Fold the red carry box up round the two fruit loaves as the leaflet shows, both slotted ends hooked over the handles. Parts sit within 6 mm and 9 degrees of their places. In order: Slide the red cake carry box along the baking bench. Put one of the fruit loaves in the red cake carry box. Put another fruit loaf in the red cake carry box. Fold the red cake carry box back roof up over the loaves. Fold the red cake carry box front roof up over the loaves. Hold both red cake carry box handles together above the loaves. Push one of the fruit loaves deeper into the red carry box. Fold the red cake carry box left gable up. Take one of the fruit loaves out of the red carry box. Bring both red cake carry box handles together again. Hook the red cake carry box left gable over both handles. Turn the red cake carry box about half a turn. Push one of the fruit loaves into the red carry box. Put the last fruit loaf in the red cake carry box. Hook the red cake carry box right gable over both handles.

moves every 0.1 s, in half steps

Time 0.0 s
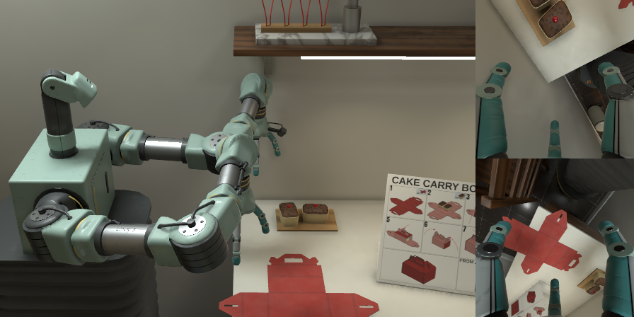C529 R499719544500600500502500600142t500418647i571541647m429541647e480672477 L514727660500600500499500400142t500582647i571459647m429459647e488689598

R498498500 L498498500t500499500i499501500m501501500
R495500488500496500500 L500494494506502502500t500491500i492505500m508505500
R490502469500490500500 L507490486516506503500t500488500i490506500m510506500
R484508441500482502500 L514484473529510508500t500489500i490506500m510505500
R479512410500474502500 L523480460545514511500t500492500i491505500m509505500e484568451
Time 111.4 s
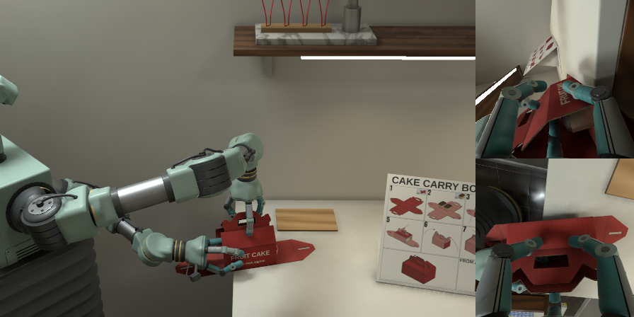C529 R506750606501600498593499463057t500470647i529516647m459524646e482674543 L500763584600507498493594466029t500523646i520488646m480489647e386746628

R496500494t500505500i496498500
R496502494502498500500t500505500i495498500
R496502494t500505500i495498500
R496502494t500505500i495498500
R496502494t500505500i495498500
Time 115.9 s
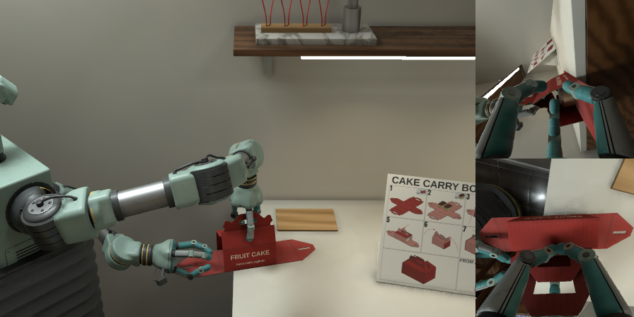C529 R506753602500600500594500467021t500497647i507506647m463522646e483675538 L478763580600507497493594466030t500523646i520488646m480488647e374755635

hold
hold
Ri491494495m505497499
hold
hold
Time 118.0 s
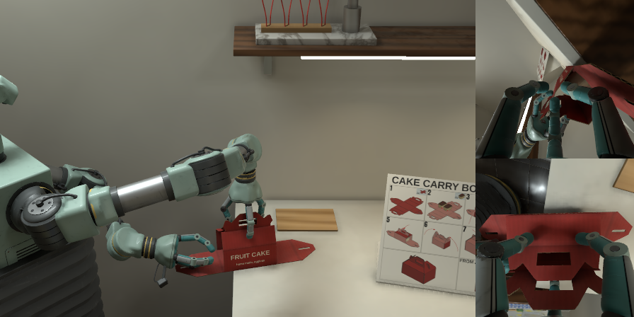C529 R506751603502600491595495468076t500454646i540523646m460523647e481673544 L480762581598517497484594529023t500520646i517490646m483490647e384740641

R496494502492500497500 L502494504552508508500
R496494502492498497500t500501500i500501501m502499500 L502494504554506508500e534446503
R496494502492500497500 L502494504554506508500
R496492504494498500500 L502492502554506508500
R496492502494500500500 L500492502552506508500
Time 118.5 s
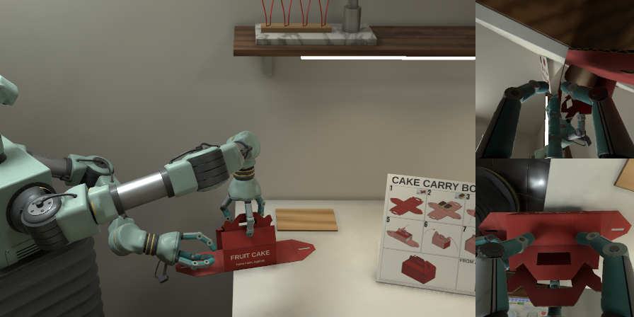C529 R506751603503599486595493469075t500455646i540523647m461523646e480672547 L480761582597523500482576562023t500520646i517490647m483490647e390730642

R496492502494500500500 L500492502552508508500e531446490
R496494504492500497500 L500494502550508508500e531444488
R496494504492498497500i499500500 L502494502544506505500
R496494504492498497500 L500494502536504505500
R496494502492498497500
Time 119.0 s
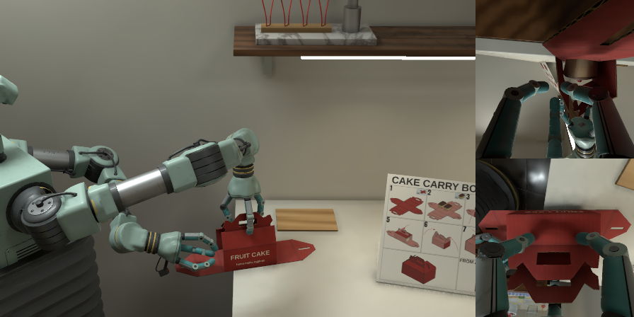C529 R506750604504598482595490470074t500455646i540523647m461523646e479671551 L481761583596527504482552584023t500520646i517490647m483490647e396721640

R496492502i499499500
R496494502494500500500 L498498502504500500500
R496494502494500500500i498499500
hold
hold
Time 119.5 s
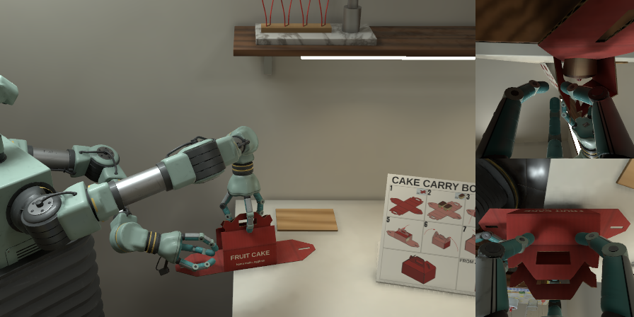C529 R506749604505597478595489471074t500455646i539523647m461523646e478671554 L481761583596527504482549585023t500520646i517490647m483490647e396720639

R496496500 L496496500
hold
Rm501499501
hold
hold
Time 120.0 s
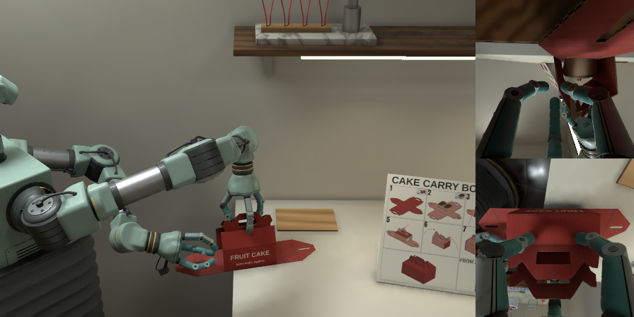C529 R506749604505597478595488471074t500455646i539522647m461522647e477671554 L481761583596527504482549585023t500520646i517490647m483490647e396720639

hold
hold
hold
Rm501500499
hold
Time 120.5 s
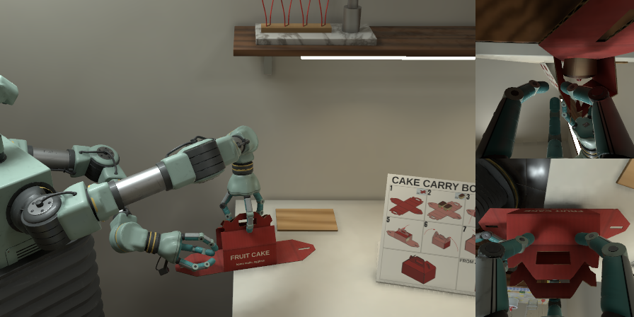C529 R506749605505597478595488471073t500455646i539522647m462522647e477671554 L481761583596527504482549585023t500520646i517490647m483490647e396720640

Rm500500499
hold
hold
hold
hold
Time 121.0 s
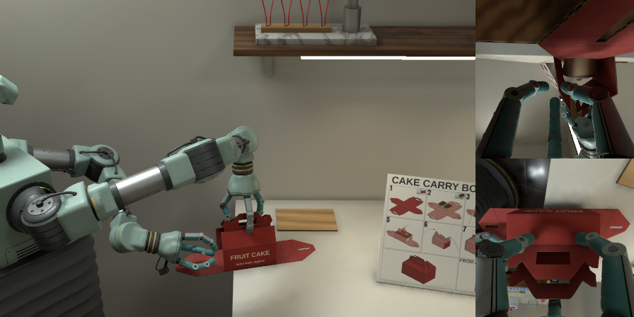C529 R506749605505597478595488471074t500455646i539522647m461523646e477671554 L481761583596527504482549585023t500520646i517490647m483490647e396720640

hold
hold
hold
hold
hold
L502494500490498501500
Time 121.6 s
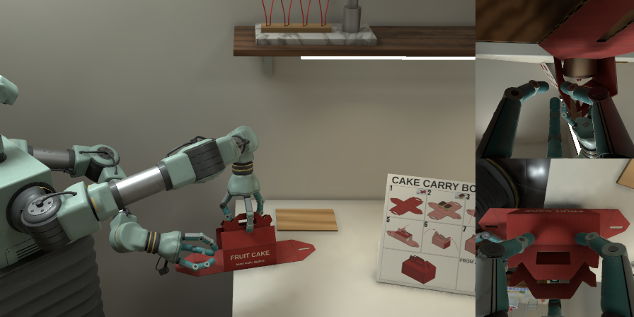C529 R506749605505597478595488471074t500455646i539522647m461523646e477671554 L481761583596527504482549585023t500520646i517490647m483490647e396720640

L506492500480494502500
L514488501468492504500
L520486502462490503500
L526488504466490503500
Ri499500500 L530492506476492502500
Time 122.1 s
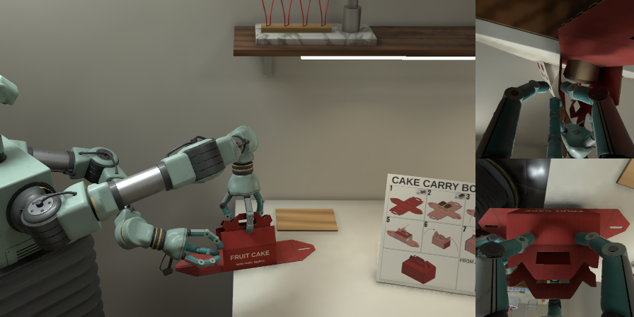C529 R506749605505597478595488471074t500455646i539522647m461523646e477671554 L485759583595531504476566571023t500520646i517490647m483490647e395722640

Ri500501500 L533494509484496501500e509490491
Ri500501500 L533494509488496499500e511488489
Ri500501500 L530494506490498497500
Ri500500499m501499500 L522494504490498499500
Ri501500500 L514492503482494499500
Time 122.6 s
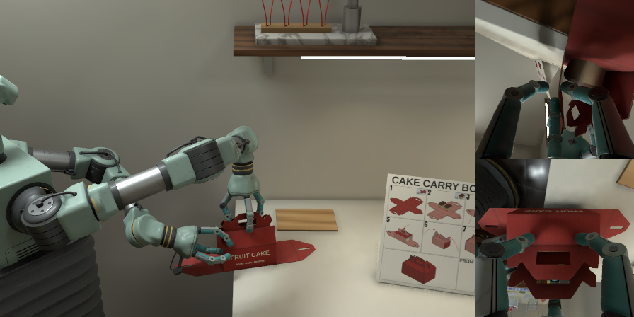C529 R506749604505597478595488471074t500455646i539523646m461522646e477671554 L491759585595531503475571565023t500520646i517490647m483490647e397721638

Ri501500500 L508490503472490498500
Ri500500501 L502492502470490498500
R496498498504500500500 L500492502474492498500
R496498498506500500500 L498494500478494498500
R496498496510500501500m501500500 L500494498480494498500
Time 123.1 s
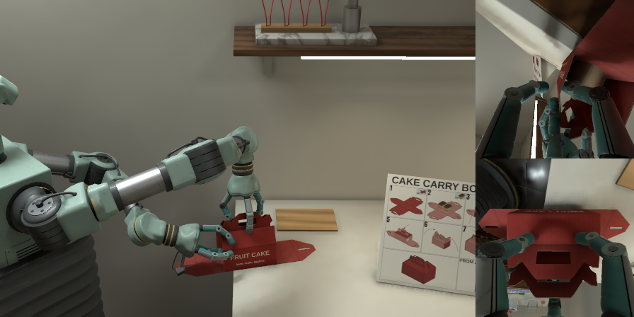C529 R506749604505598480595489471074t500455646i539522647m461522646e478671553 L493758585595531503472583549024t500521646i517490647m483489647e395724638

R496498494510500503500i499500500m500501500 L498494498482494499500t500499500
R496498494512500503500 L498494498482494499500
R496496494512502503500 L498494500480494498500
R496496496512502503500 L498494500478494498500m499501499e496508498
R496496496510502503500i499500499 L498494500480494498500
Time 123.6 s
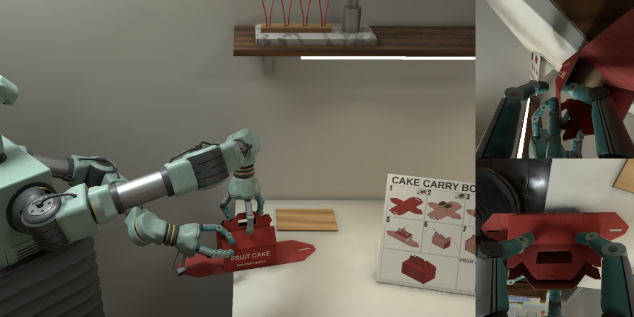C529 R506749604503599488595493469074t500455646i539523647m462523646e480671547 L493757585595531503470589535024t500521647i517490647m484490646e394728637

R496498498508500503500 L498494500482494499500t500498500
R496498498506500500500 Lm498501500
L498496500492498499500
Lm497501501
Lt500497499
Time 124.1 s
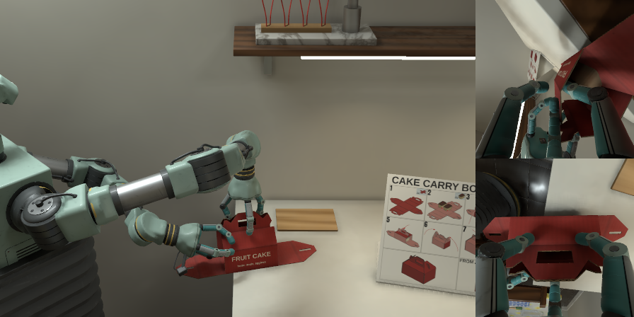C529 R506749604503600491595495469074t500455646i539523646m462523646e481671544 L493757585595530503470591529024t500521647i517490647m483490646e394729637

hold
Lm498501501
Lt500498499
Ri499500501
hold
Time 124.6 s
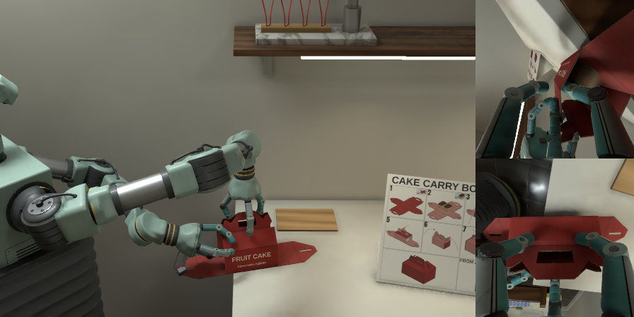C529 R506749604503600491595495469074t500455646i539522646m462523646e481671544 L493757585595530503470591528023t500520647i517490647m482490647e394729637

Lt500498499
hold
Lt500499499
hold
hold
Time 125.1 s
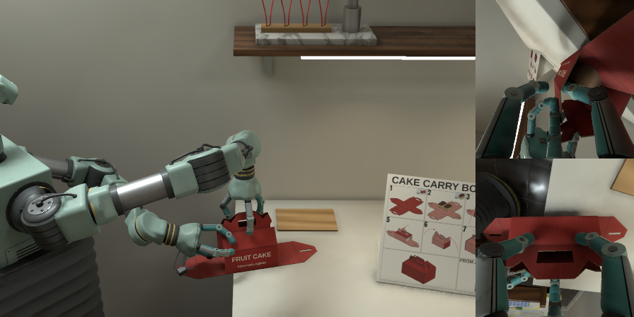C529 R506749604503600491595495469074t500455646i539522647m462523646e481671544 L493757585595530503470591528023t500519646i517490647m482490647e394729637

hold
hold
hold
Lm499502500
hold
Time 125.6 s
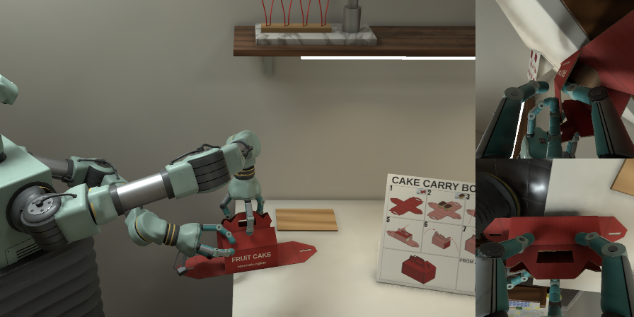C529 R506749604503600491595495469074t500455646i539522647m462523646e481671544 L493757585595530503470591528023t500520646i517490647m483490647e394729637

hold
hold
Lm499501500
Lt500499500
Rt500505500i495498499m504497500
R496500498i495497500 L496496502496498500500t500499500
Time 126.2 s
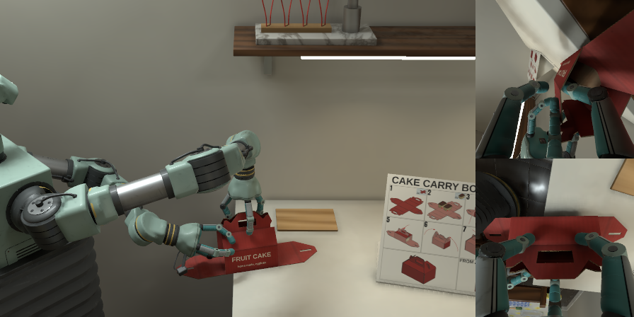C529 R506749604503600491595495469070t500457646i538522647m463522647e481671544 L493757585595530503470591528023t500520647i517490647m483490647e394729637

R498500496502500502500t500505500m504497500 L496496502494498500500t500500499
Rt500505500i496498500m504497500 L496496502490496499500t500500499
R498500494504500502500t500505500i495498500m504498500 L498496502486496499500
R498502494504500500500t500505500i495498500m504498500 L498496504482494499500t500499500
R499504492506500500500t500505500i495498500m504498500 L498496504480494498500
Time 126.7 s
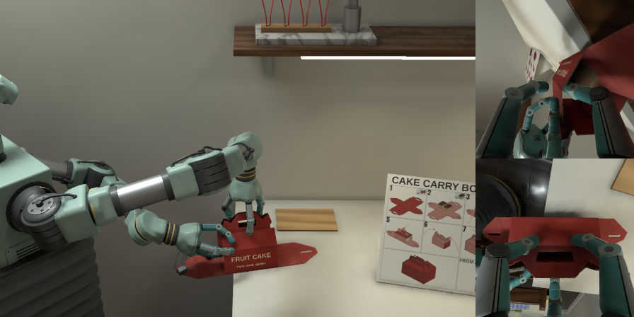C529 R506750603502600494595496469058t500464646i533519647m469518647e481672543 L493757585595531504469593520024t500521646i517490647m483490647e393731637

R501504492506498500500t500505500i495498500m504498500 L498496504480494498500
R501502492506498500500t500505500i495497500m504498500 L498498504480494498500t500498500
R501502492506498500500t500505500i495497500m504498500 L498496504480494498500m497501500
R501504492506500500500t500505500i495497500m504497500 L498496506480494498500
R501504492506500500500t500506500i495497500m504497500 L496496504480494498500
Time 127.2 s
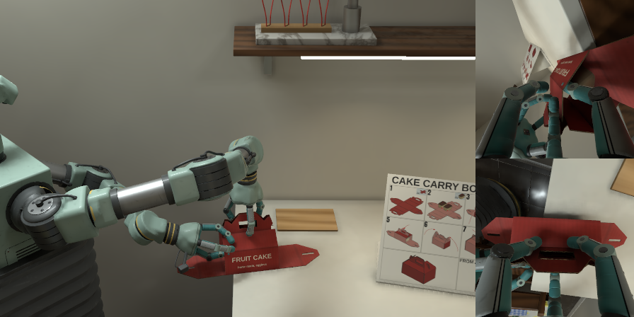C529 R506751602501600498595499470045t500468647i526515647m474515647e482673539 L493757586595531504469595505023t500521647i517490647m485490646e391734636

Rt500506500i495497500m504497500 L496496504482494499500t500497499m495501501
R500502494504498500500t500507499i495497500m504498500 L498496504482494499500m494501501
R500504494t500507499i495497500m504498500 L498496504484496499500t500496499
R500504494504500500500t500507499i495497500m504498500 L498498502488496499500m493501502
R500502494t500507499i495497499m504498500 L498496502490498499500m492501502e502498502
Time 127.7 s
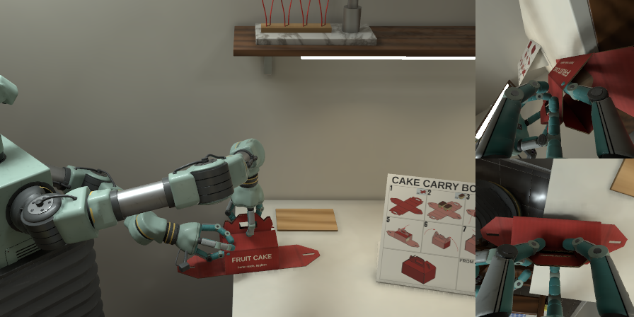C529 R507751601500600501595500470032t500474647i520511647m480511647e483674536 L493757586595531504470595495022t500521647i517490647m485490646e389737635

R500502494502500500500i495497499m504498500 Lt500496498
Rt500506499i495497499m504498500 Lm491501502
Rt500506500i496498500m504498500 L496496502496500500500t500495498
Ri496498500m504497500 Lm490501502
Rt500507499i496498500m505497500 Lt500495498
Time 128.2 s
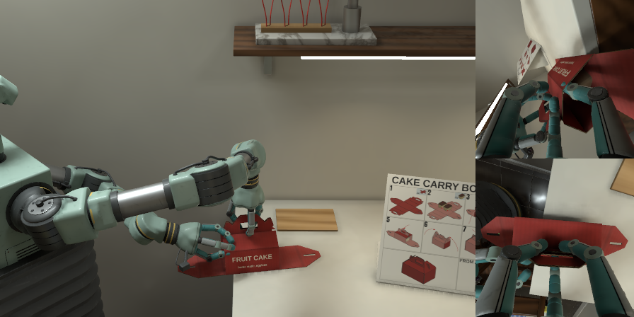C529 R507751601499600502595501470021t500478648i514508646m484509647e483674535 L493757586595530504470595493022t500521647i517490647m485491646e390737636

Rt500508499i496498500m505497500 Lm490500502
Ri496498500m506497499 Lm490500502
Rt500507499i496498500m506496499 Lm490500502
Rt500508499i495498500m507496499 Lm489500502
Ri495498500
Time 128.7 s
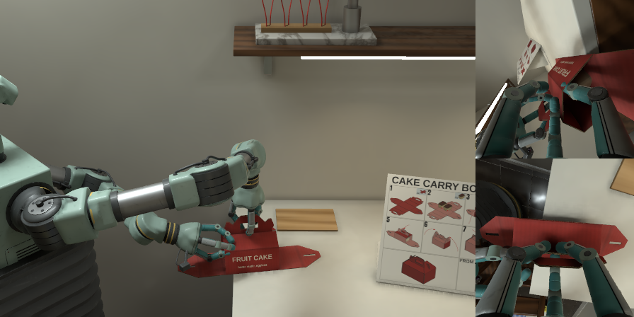C529 R507751600499600502595501470011t500485648i509505647m488507648e483674535 L493757587595530504470595492023t500520647i517490647m484491646e390737636

Rt500508499i495497500m507496499 Lm489499502
R498502498t500508498i499499499m504498498 Lt500495498
R498502498502498500500t500508499
Rt500509498 Lm489499502
Rt500506497i495498498m508495496 Lt500496497
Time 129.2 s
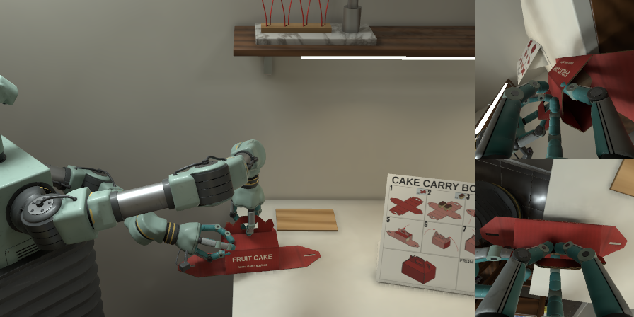C529 R507751601499600502595501470006t500489649i508504646m488508649e483674535 L493757586595530504470595492022t500520647i517490647m484491646e390737636

Rt500516490i481490488m523486486
Rt500526482i470484475m534479472 Lm488499502
Rt500530478i467482468m539477464 Lt500496498
hold
Rt500528479 Lt500497499
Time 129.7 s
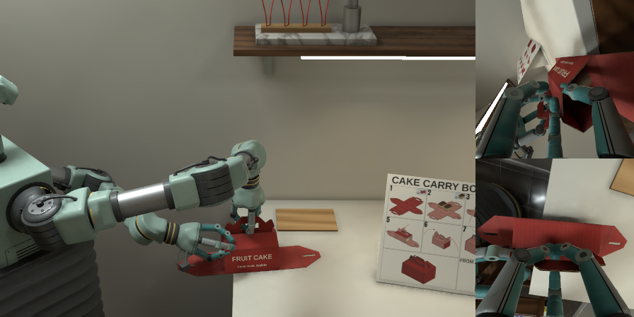C529 R507751600499600502595501470000t500492646i504501645m491506647e483674535 L493757587595530504470595493022t500519646i517490647m484490646e390737636

hold
L496496500502502502500m487498502
L494496502506504502500t500497499
L490496503512506501500
R498502498500500500500 L486498503514506501500t500498500
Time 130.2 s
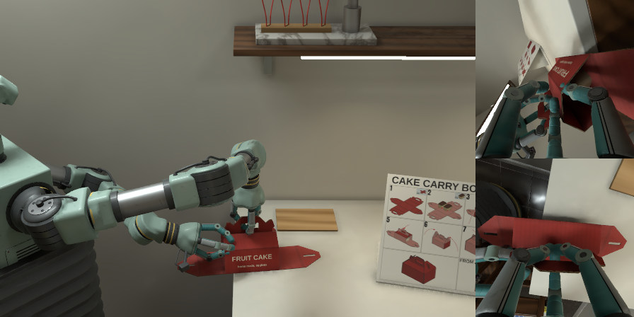C529 R507751600499600502595501470000t500492646i504501645m491506647e483674535 L493757587595530504470595498023t500519646i517490647m482490647e390736636

R498504496500502502500 L474496502514506501500
R498506496 L462496499512504501500
R500508494502504504500 L452496496t500498499
R502508494502504504500 L450498494m494498501e481514517
R502510494502506506500 L454502497490496501500t500501500m504500500e477522510
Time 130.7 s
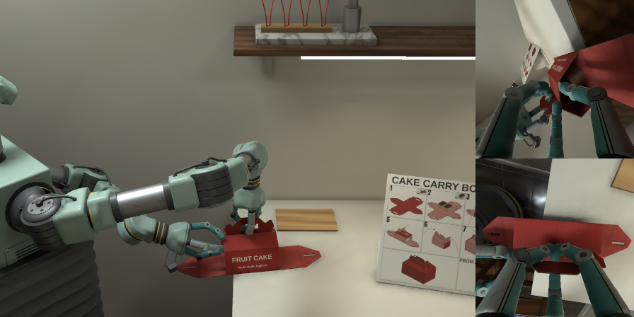C529 R507752600498600503595503468000t500492646i504501645m491505647e483675534 L486757586595530504470595504028t500517646i517490647m472489648e387738639

R503512492502506506500 L462506501478492498500t500502501m509501499e474534504
R503514490501506508500m536479466 L471510506468486498500t500502501m510501498e470544496
R503514490501508508500 L481512511462482495500e469548490
R503514490501508508500 L487510511458482495500t500501500
R503514490501508508500 L491510511456482495500
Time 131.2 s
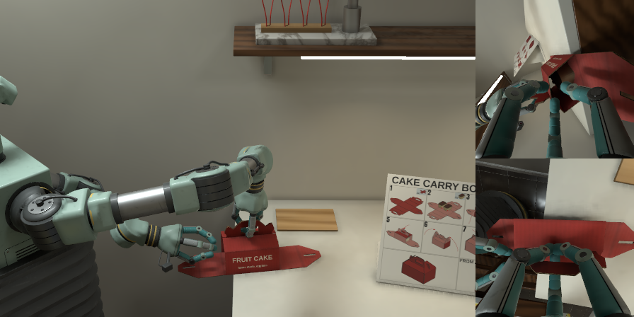C529 R507753599492600505592509463000t500492646i504500644m492505646e484677534 L480759588595530506472594478024t500520647i517490647m482489646e381746639

R503514488501508510500 L491512513456482495500
R503514490501508510500 L491512513456480495500
R503514490501508510500 L491512513456480495500
R503514490501508508500 L491512513456480495500e474536478
R503512490501508508500 L491512513456482495500
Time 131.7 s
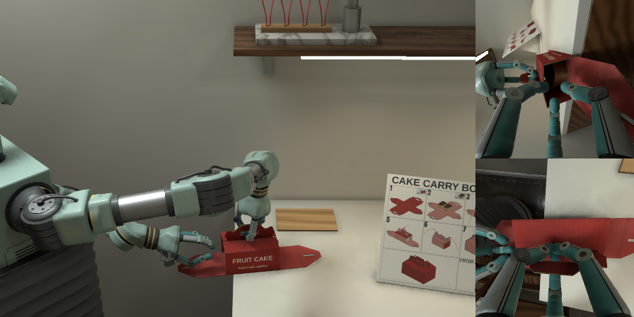C529 R508755597486599506589516458000t500491646i505499644m493505646e484680533 L479762590595529510480582447024t500520647i517490647m482489646e375755634

R503510492502506506500m534480468 L491512513458482495500
R502508494502506506500i468485470 L491512513458482495500
R502508496 L491510513456480495500
L491510511456480495500e478528472
L491510511456480495500e478526472
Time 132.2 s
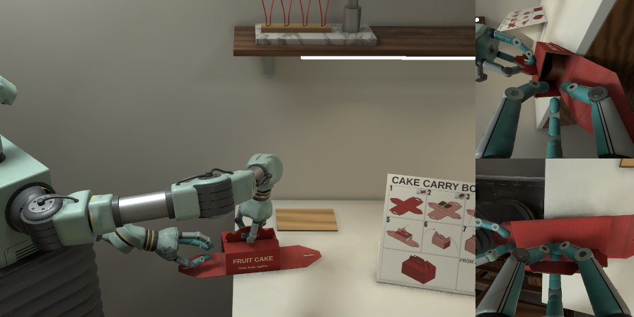C529 R508756597483598508587519455000t500491646i505499644m493505645e485681532 L478765593595530514492562422024t500520647i517490647m482489646e369762628

L493510512462484495500
R500504498 L493508510468486498500
L496504506480492498500
hold
hold
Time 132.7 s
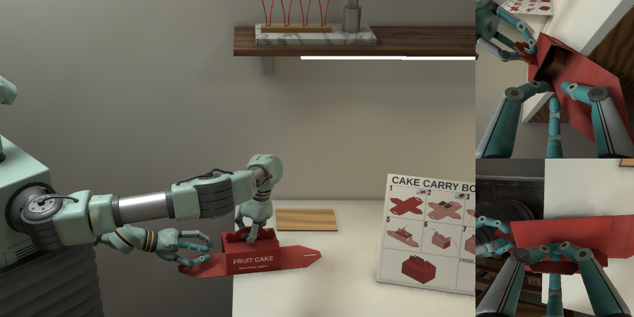C529 R508756597483598508587519455000t500491646i505499644m493505645e485681532 L477766595594531515498548412024t500520647i517490647m482489646e366766625

hold
Lt500505500i496502500m498499500
R498502498 Lt500508500i484509492
Li483510490
Li484509489
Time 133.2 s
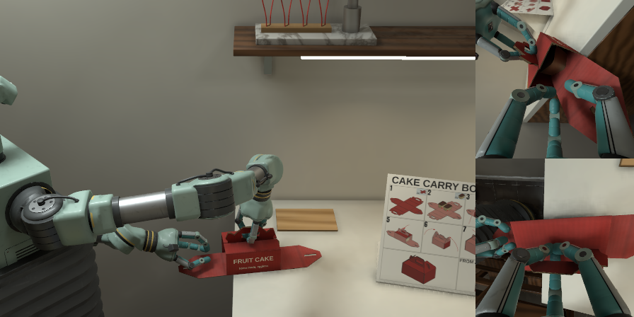C529 R508757597483598508587519455000t500491646i505499644m494505645e485681532 L477767595594531515499548412019t500527647i503498639m481489646e366766625

Li485509488
Li486508487
Li488507487
Li492504489
Li496502491
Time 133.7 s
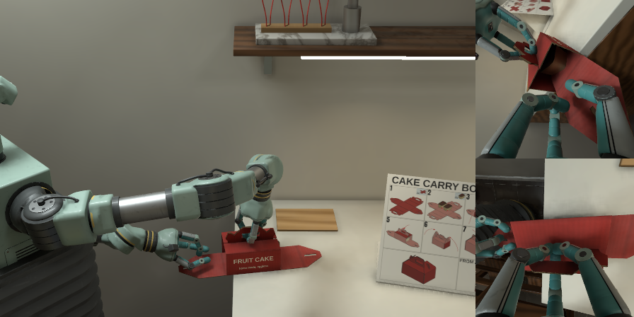C529 R508757597483598508587519455000t500491646i505499644m494505645e485681532 L477766595594531515499548412029t500528647i486508622m481488646e366766625

Li498501492
Li498501493
Li499501493
Li499501493
Lt500498499
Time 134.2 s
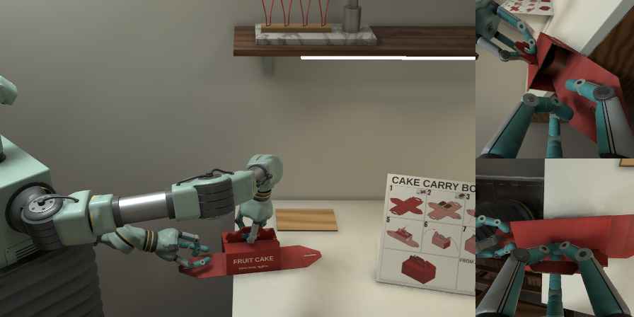C529 R508757597483598508587519455000t500491646i505499644m494505645e485681532 L477766595594531515499548412030t500528647i483510611m481488646e366766625

L498494500502500498500t500497498i500500497
L498490500508502497500t500496497
L498482500519506493500t500497497
L500474498529508490500t500497497
L500468498537510489500t500497497
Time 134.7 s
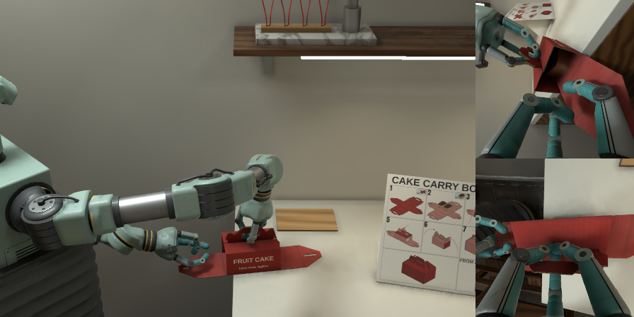C529 R508757597483598508587519455000t500491646i505499644m494505645e485681532 L477764594595525516498557418027t500523642i483510609m481488646e366765626

L500466498541512487500e513478535
L500466498541512487500t500498498e513474539
R498500498 L500464500541512485500t500499499e515472541
R498498498 L500464498541512485500
R498496498 L500466500541512485500
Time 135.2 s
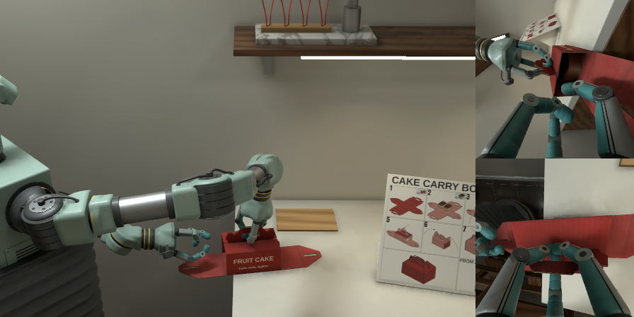C529 R508756596483598508587519455000t500491646i505499644m494505645e485681532 L478757594598512513499579439025t500520640i483510609m481488646e369761633

R498492498 L500464498541512487500
R498490500 L500464498541512487500
R498488500 L500464498541512487500e517462541
R498488500 L500466500543512487500
R498486500 L500466500543512487500
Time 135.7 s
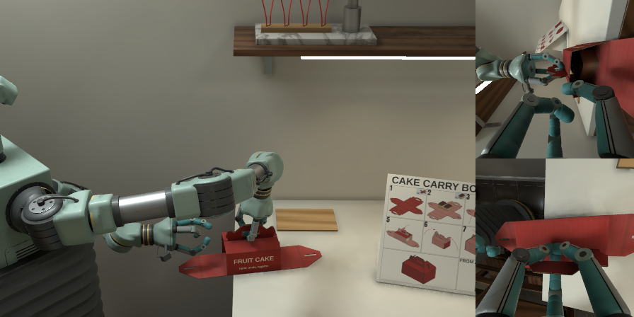C529 R508754596483598508587519455000t500491646i505499644m493505646e485680532 L478750594600499506503594465025t500520640i483510609m481488646e371754640

R498486500 L500464500541512487500
R498486500 L500464500541512485500
R498486500 L500464500541514487500e517452539
R498488500 L500466500539512487500e517452537
R498490500 L500472498531510490500e516456531
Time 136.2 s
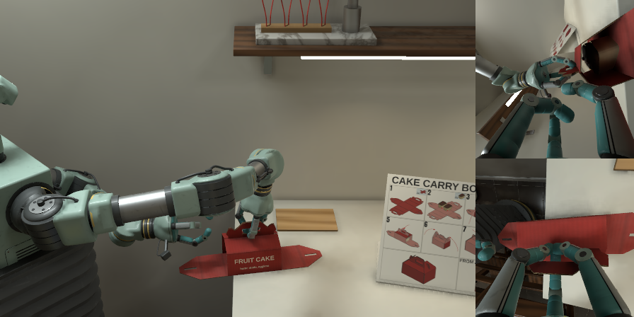C529 R509752597483598508587519455000t500491646i505499644m493506646e484679532 L479743593599490496510599492025t500520640i483510609m480488646e374746648

L498480498523506492500
hold
Rt500527481i470487473m531480471
Rt500521486i475490481m526483479
Rt500521487i476490482m525483480
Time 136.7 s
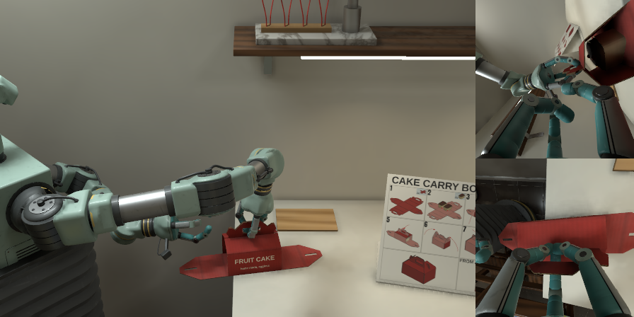C529 R509752597483598508587519455000t500491646i505499644m493506646e484679532 L479741593599487493513599500025t500520640i483510609m480488646e375743651

hold
Rm526483479
Rt500523485i474489479m527482477 Lt500528507i532481531m472484500
Lt500541507i571459538m469483501
Lt500537505i572458532m468482501
